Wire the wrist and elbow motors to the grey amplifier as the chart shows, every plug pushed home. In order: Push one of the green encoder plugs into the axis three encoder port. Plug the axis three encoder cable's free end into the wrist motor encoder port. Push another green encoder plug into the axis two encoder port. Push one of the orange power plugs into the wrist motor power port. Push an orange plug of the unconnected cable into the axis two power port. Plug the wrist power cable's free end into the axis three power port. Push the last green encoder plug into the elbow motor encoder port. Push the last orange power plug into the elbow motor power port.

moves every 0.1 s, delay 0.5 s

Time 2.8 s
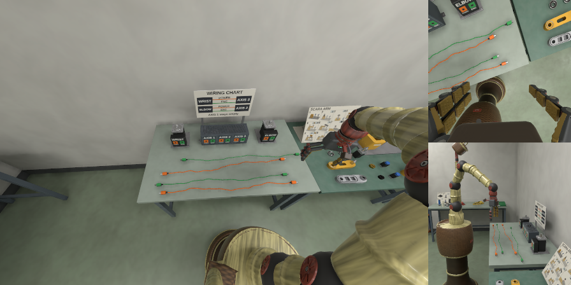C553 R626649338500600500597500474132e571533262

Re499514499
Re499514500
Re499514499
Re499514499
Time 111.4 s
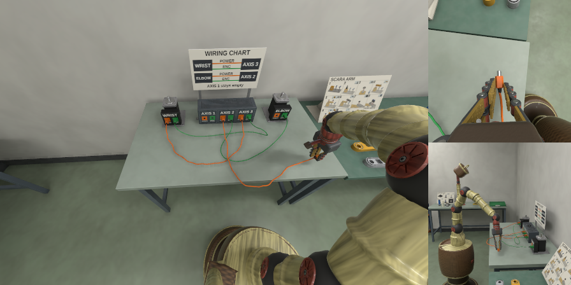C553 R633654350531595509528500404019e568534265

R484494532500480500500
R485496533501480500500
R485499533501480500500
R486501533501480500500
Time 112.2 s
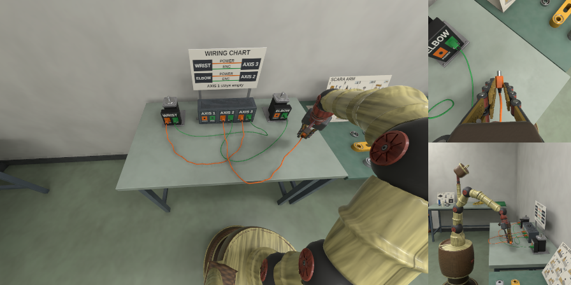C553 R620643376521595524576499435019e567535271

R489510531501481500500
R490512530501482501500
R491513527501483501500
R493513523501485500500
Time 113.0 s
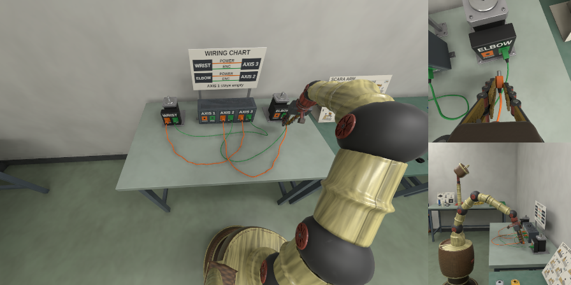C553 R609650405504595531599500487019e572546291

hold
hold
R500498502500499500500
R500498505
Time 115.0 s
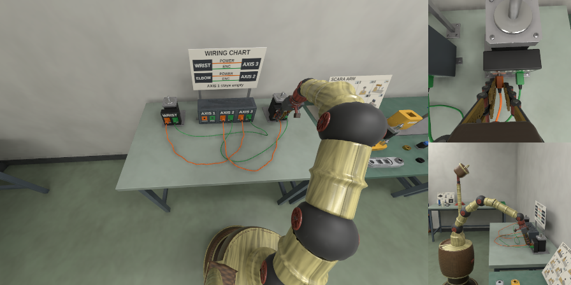C553 R606656420498595532600500506019e575556304

R500499512
R499499514
hold
hold
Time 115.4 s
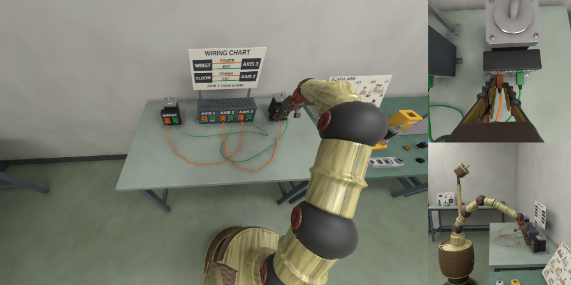C553 R606656420498595532600500506019e575555304

R500499504
R500498500502500499500
R500498498
R500498497501501500500
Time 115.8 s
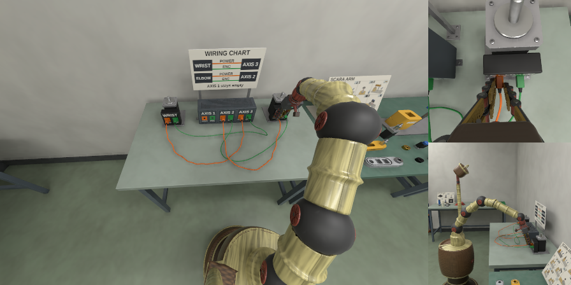C553 R606656423497595531600500507019e575557308

R500498497
hold
hold
hold
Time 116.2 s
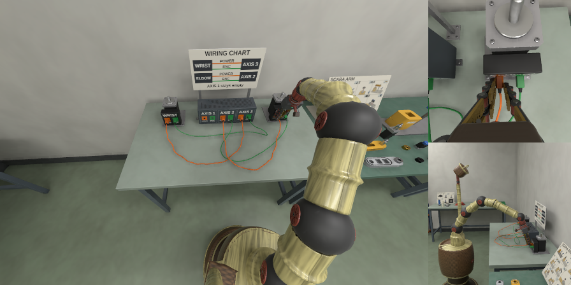C553 R606656423498595532600500507019e575557307

R500498497500500500523
hold
hold
hold
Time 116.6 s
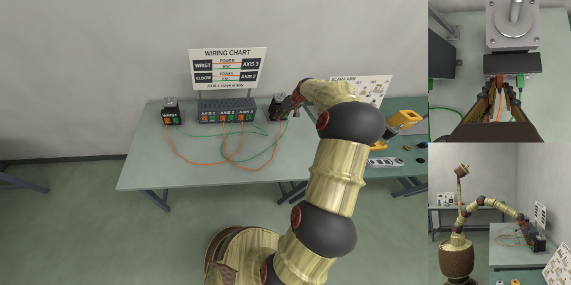C553 R606656422498595533600500506019e575556304

hold
hold
hold
hold
hold
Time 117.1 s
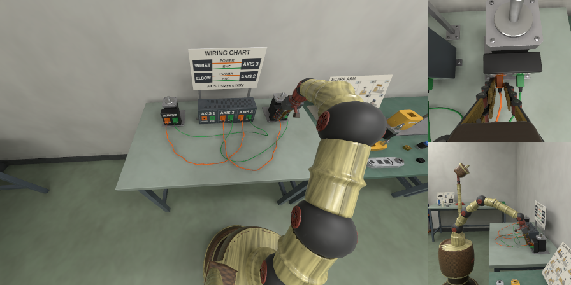C553 R605656421498595533600500506024e574555304

hold
R501495497
R501490495
R500482490
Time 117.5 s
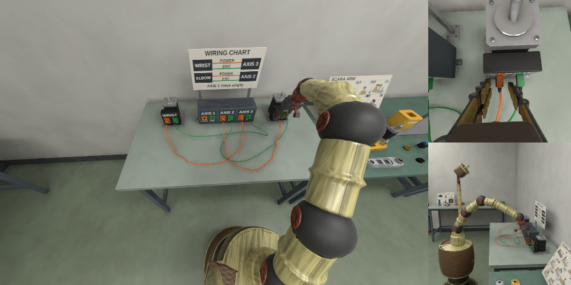C553 R606656421498595533600500506042e575555304

R498475486
R493467482501500500500
R486463480
R476463480502500500500
R467466481
R459471483501500501500
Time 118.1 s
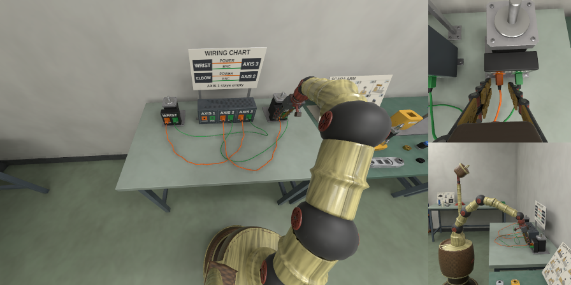C553 R606653419498595533600500506042e574553301

R453475485502500501500
R451481486
R449483488501500501500
R448486489502500501500
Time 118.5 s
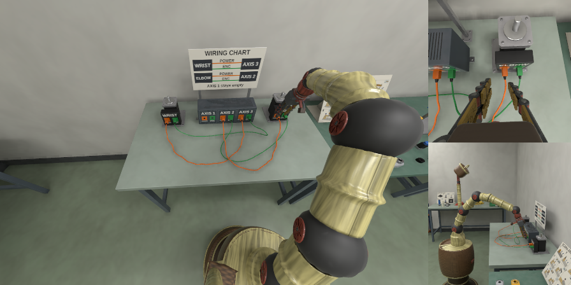C553 R600638412498594535600499506042e569544291

R448488490
R448489490502499501500
R449490491502499501500
R451491491502500501500
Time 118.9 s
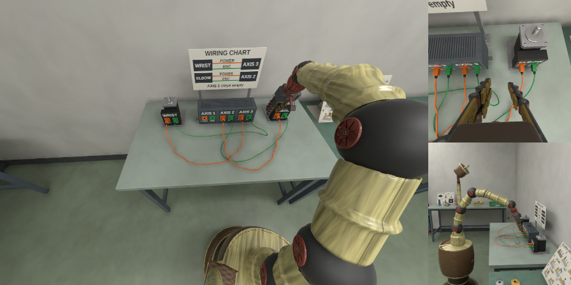C553 R580628406498593538600499506042e561537280

R455491492
R463492492501500501500
R471493493
R481495495501499501500
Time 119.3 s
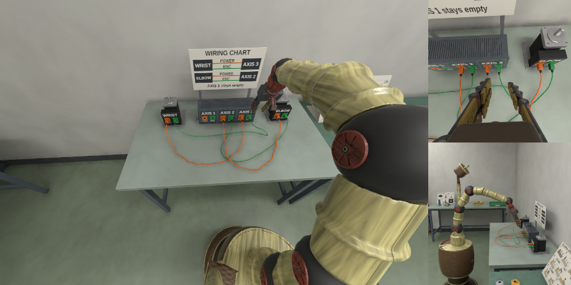C553 R558623402498592540600499506042e553533272

R489496497
R495498497
R499498498
hold
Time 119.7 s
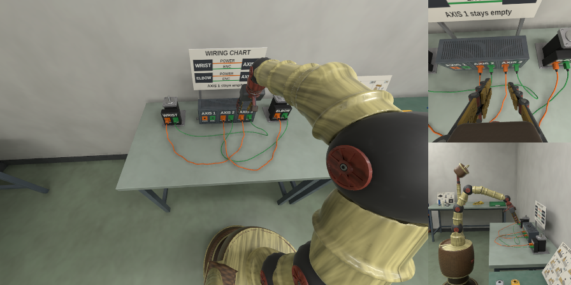C553 R539620399498591542600499505042e548531267

hold
hold
hold
hold
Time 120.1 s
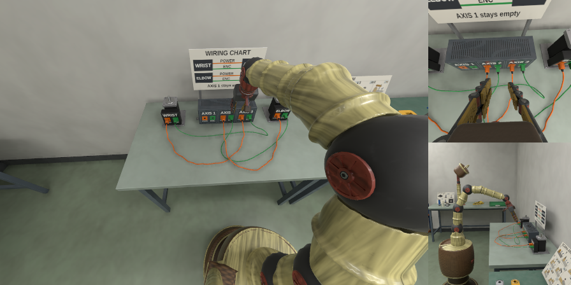C553 R532619398497590543600500506042e547531266

R502498498
hold
hold
R500498499
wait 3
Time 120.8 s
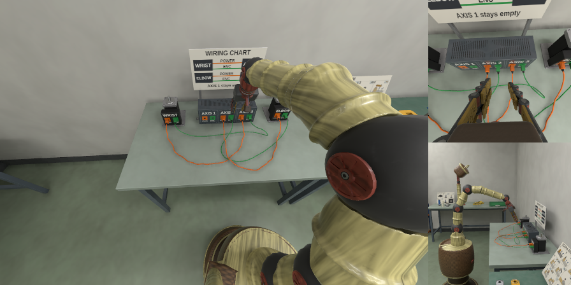C553 R533619397497590543600500506042e547531266

hold
hold
hold
hold
hold
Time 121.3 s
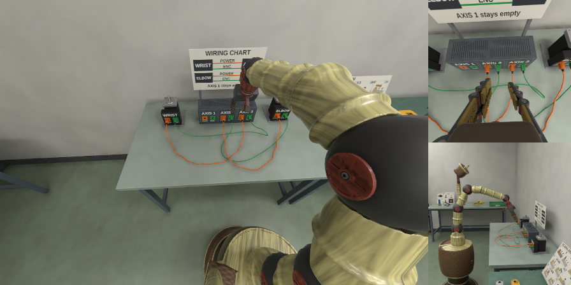C553 R532619398497590543600500506042e547531266

hold
hold
hold
hold
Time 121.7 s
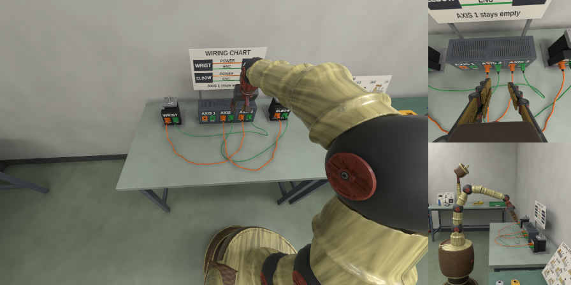C553 R532619398497590543600500506042e547531266

hold
